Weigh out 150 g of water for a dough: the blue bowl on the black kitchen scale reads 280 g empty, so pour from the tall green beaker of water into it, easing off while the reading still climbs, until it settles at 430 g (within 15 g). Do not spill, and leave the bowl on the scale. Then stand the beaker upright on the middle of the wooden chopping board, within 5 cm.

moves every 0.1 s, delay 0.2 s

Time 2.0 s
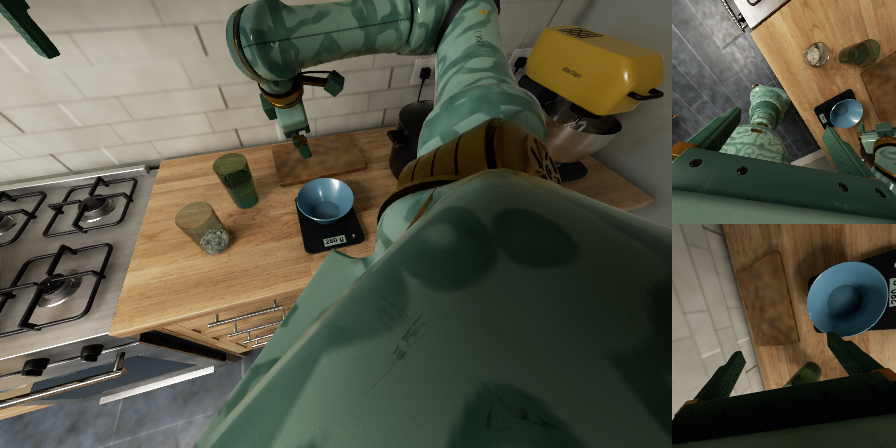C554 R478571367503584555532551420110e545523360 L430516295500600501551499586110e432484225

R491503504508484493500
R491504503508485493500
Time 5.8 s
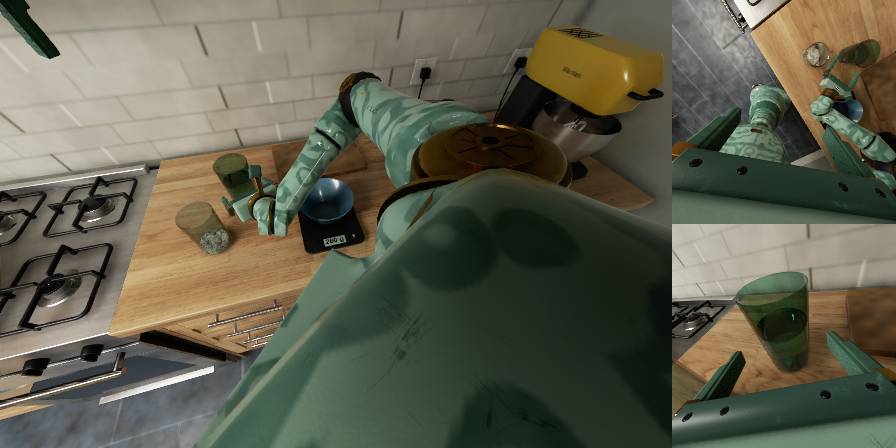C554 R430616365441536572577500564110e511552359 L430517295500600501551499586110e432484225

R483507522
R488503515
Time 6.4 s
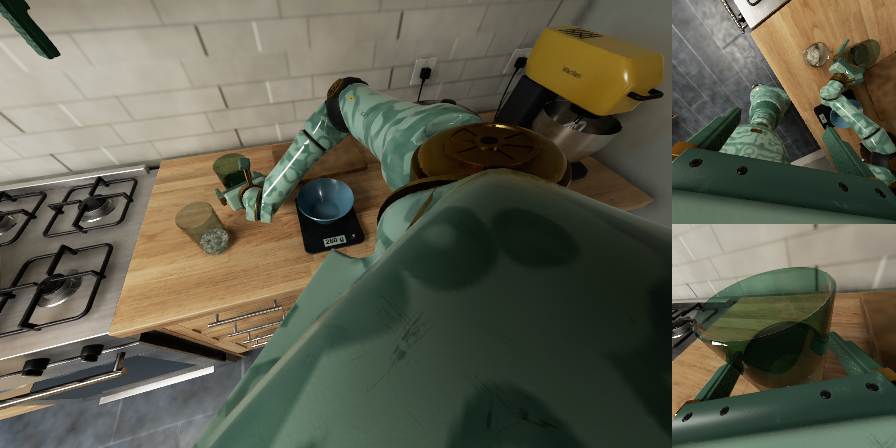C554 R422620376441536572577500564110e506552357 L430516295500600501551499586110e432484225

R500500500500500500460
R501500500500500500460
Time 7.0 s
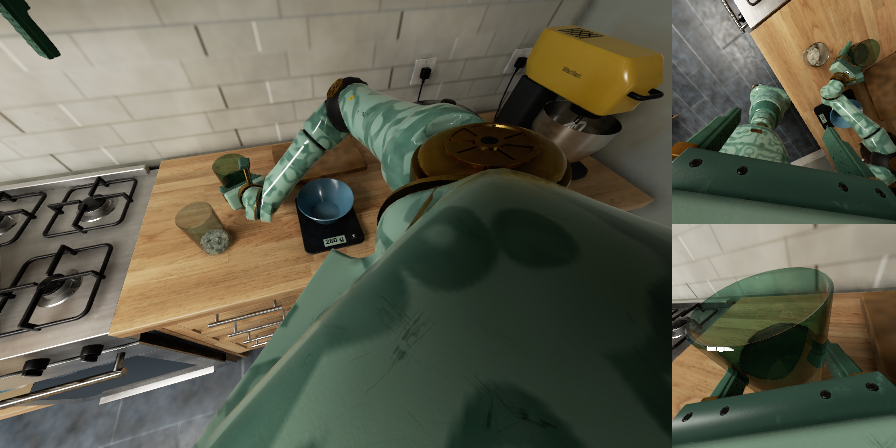C554 R422620376441536572577500564083e506552357 L430517295500600501551499586110e432484225

hold
hold
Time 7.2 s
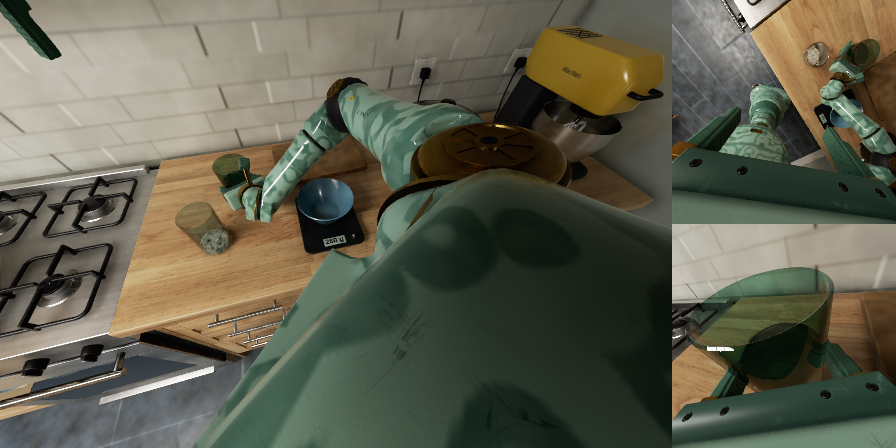C554 R422620376441536572577500564083e506552357 L430517295500600501551499586110e432484225

hold
hold
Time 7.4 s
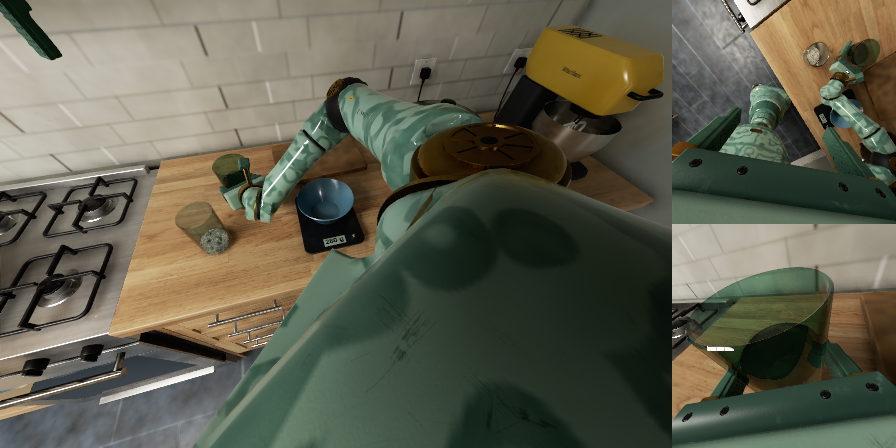C554 R422620376441536572577500564083e506552357 L430517295500600501551499586110e432484225

hold
hold
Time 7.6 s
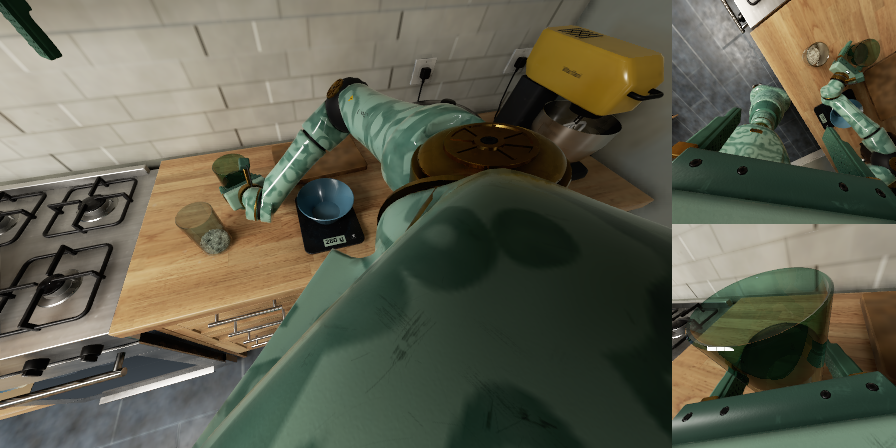C554 R422620376441536572577500564083e506552357 L430517294500600501551499586110e432484225

R500499499
hold
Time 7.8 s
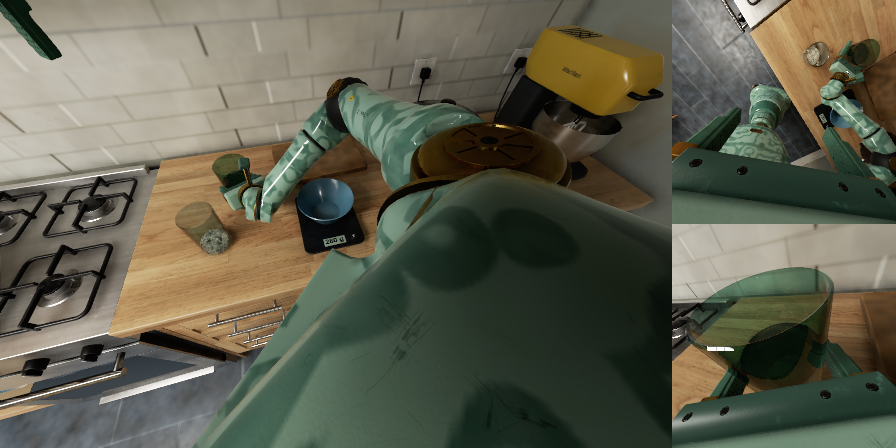C554 R422620376441536572577500564083e506552357 L430517294500600501551499586110e432484225

hold
R500495498
R501490498
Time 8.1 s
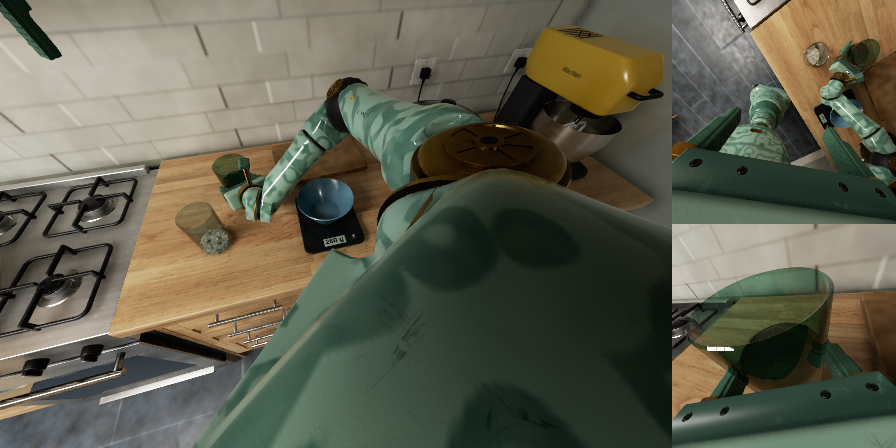C554 R422620376441536572577500564083e506552357 L430517295500600501551499586110e432484225

R503480500500499500500
R507473500500498500500
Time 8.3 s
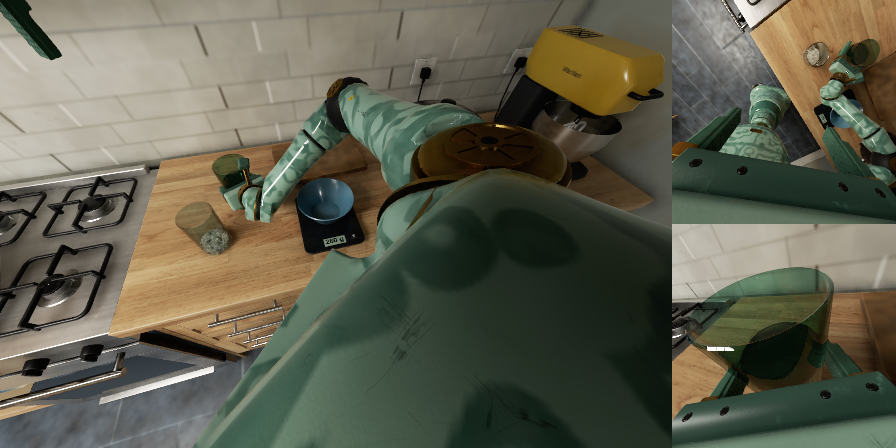C554 R422618375441536572577500564083e507552357 L430517294500600501551499586110e432484225

R517470500500495501500
R526470500500493501500e545485510
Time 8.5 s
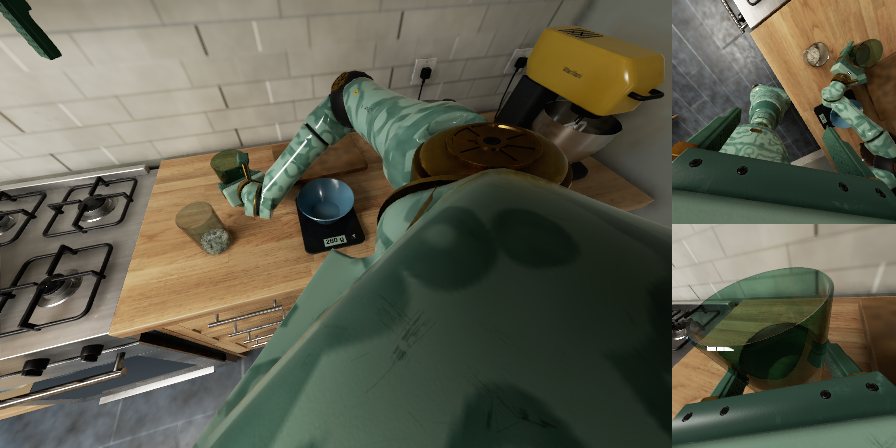C554 R423613375440537571576500565083e510548359 L430517295500600501551499586110e432484225

R533473501502491500500 L501499499
R535476501503490499500
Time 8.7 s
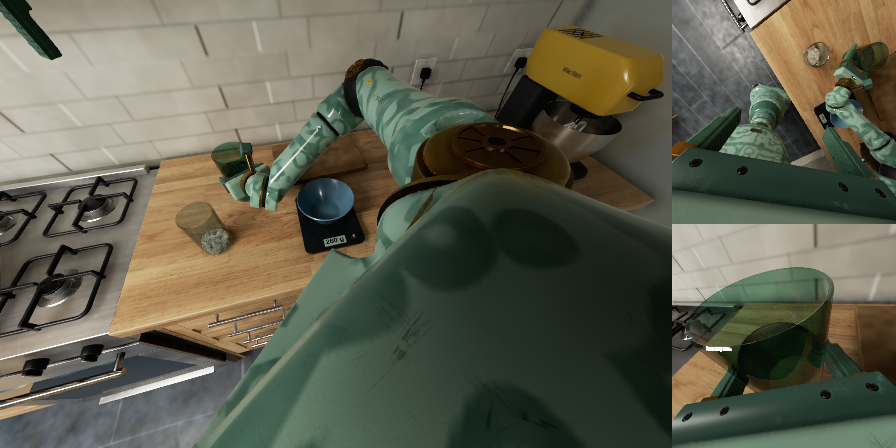C554 R427609376437537568573500568083e514546360 L430517295500600501551499586110e432484225

R537479500505490499500e560493498
R537480500507490498500e561496493
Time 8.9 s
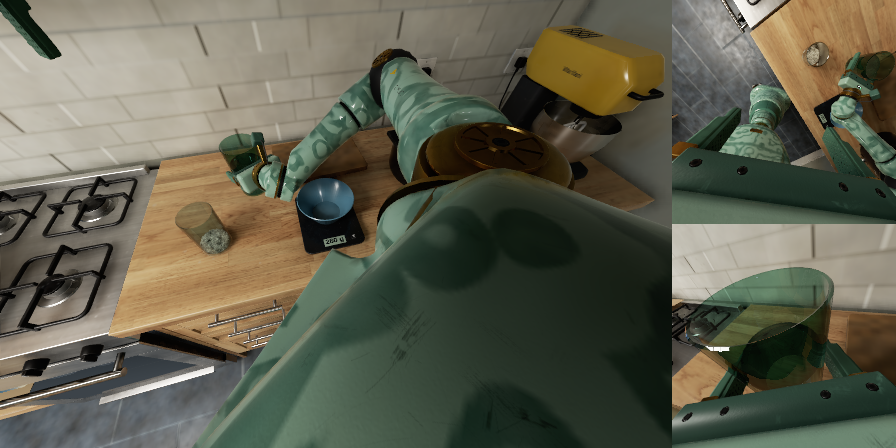C554 R436602376431536563567498574083e531542362 L430517294500600501551499586110e432484225

R538481501508490497500e560498487
R539482501508490496500
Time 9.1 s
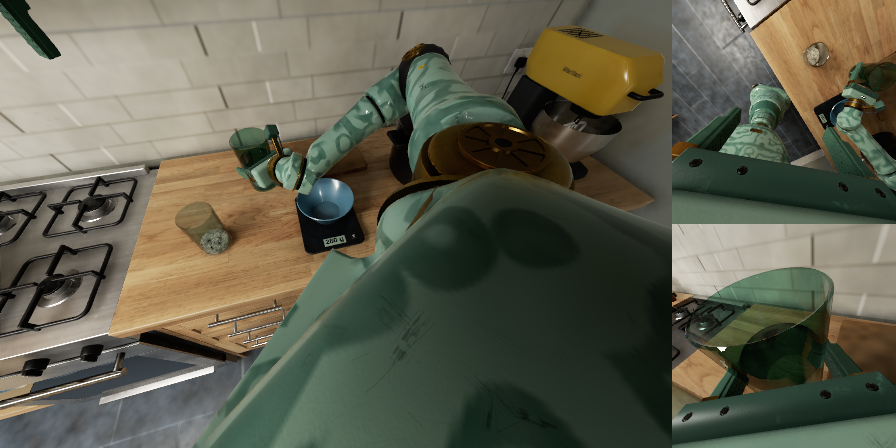C554 R442599376428535560563495578083e538542362 L430517294500600501551499586110e432484225

R540483501509491495500
R540485500510491495500
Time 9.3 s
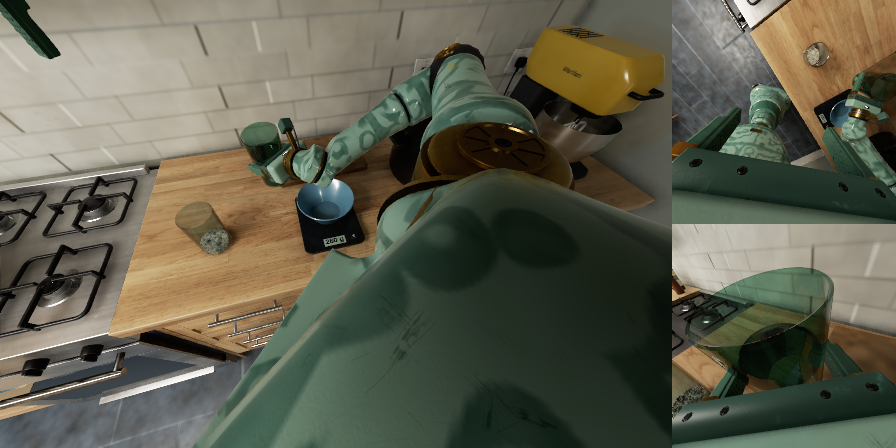C554 R453595376424533556555487583083e557541357 L430517294500600501551499586110e432484225

R541488501511491495500
R542491501512491494500
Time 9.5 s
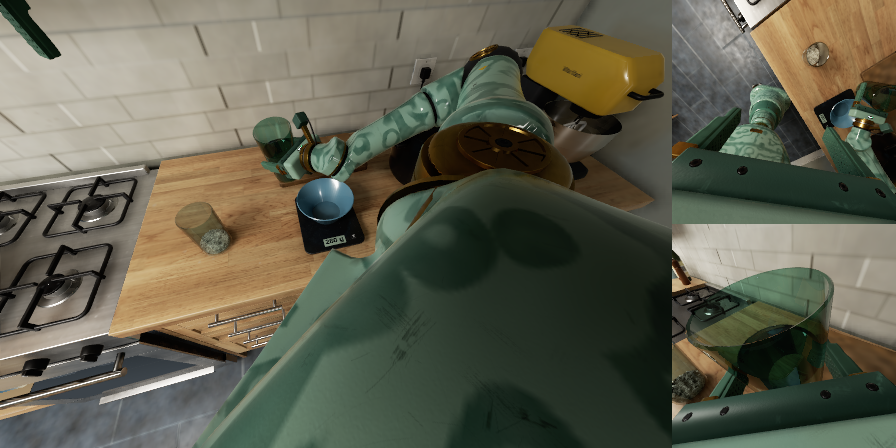C554 R459593377422533554550481584083e563540354 L430517294500600501551499586110e432484225

R541496501512492493500
R539500502513494492500
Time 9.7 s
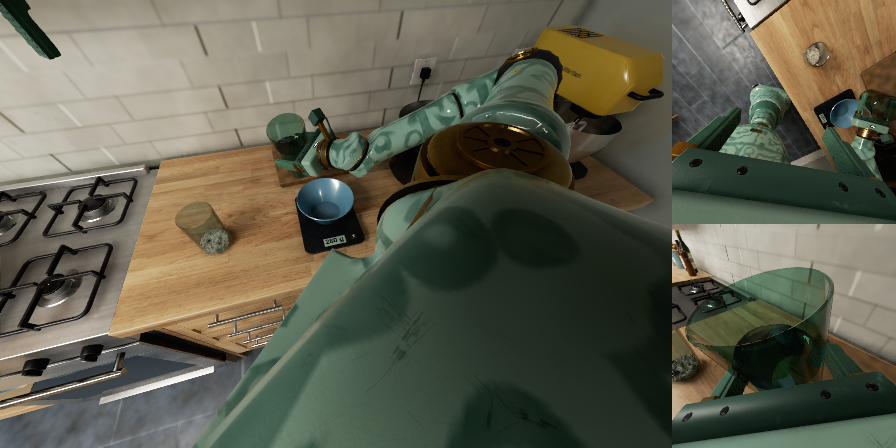C554 R468591377420531551543472586083e574540348 L430517294500600501551499586110e432484225

R536506502514495492500
R533511502514497493500e521505476
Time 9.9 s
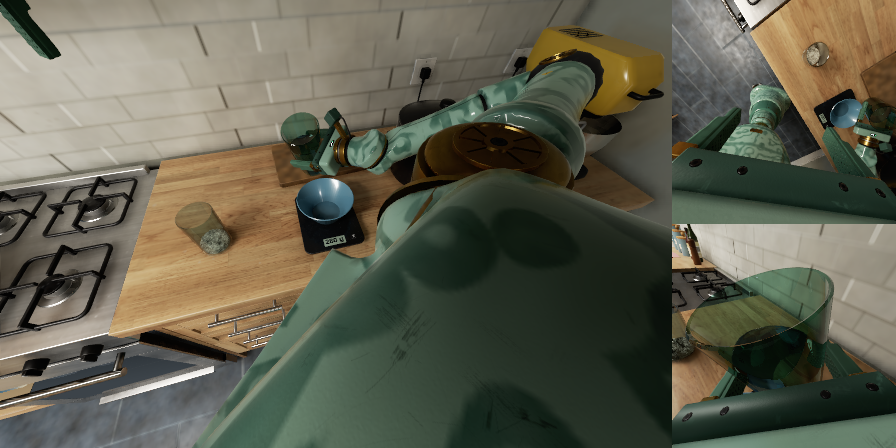C554 R477590378419531549537462585083e583538341 L430516294500600501551499586110e432484225

R527513502514498494500e514509482
R521512502514499494500e509508488
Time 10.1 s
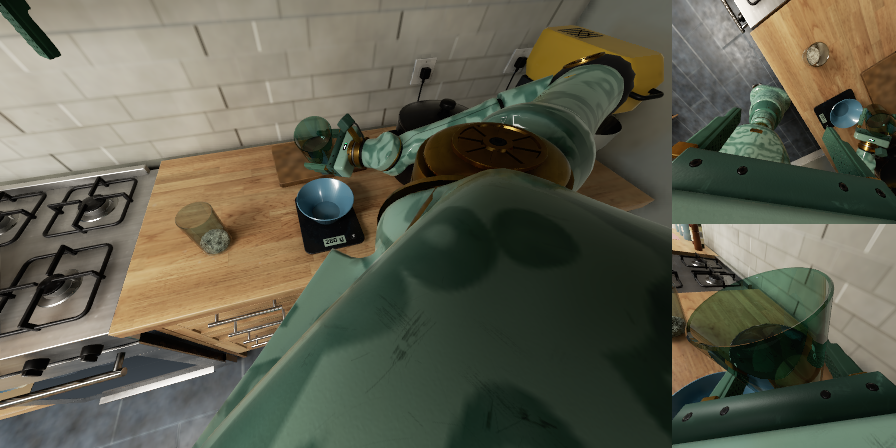C554 R486593378419530550531448580083e590538333 L430517294500600501551499586110e432484225

R514509501513500495500
R508505500511500496500
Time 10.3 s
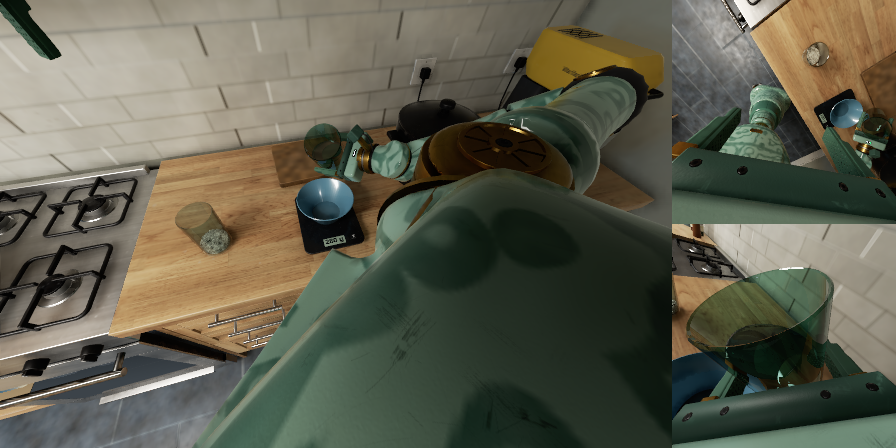C554 R491597379420528553527439574083e592540330 L430517295500600501551499586110e431484225

R504501500507500497500
R502499499504500498500
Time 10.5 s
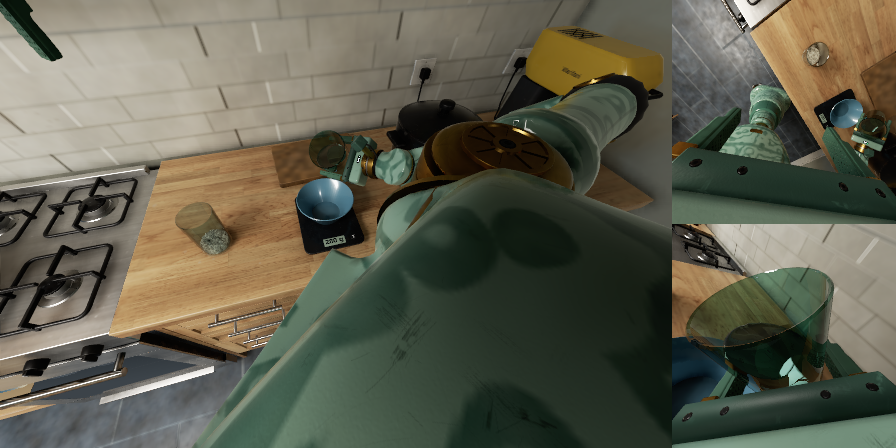C554 R492598379421526555526433570083e592541330 L430517295500600501551499586110e431484225

R501499499
R500499499
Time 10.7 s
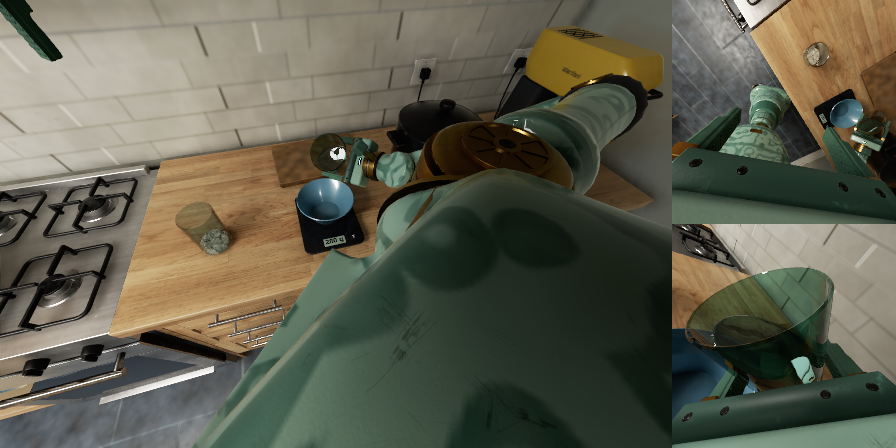C554 R493598379421526556524430567083e592541330 L430517295500600501551499586110e431484225

R500498499501500500500
R500498499
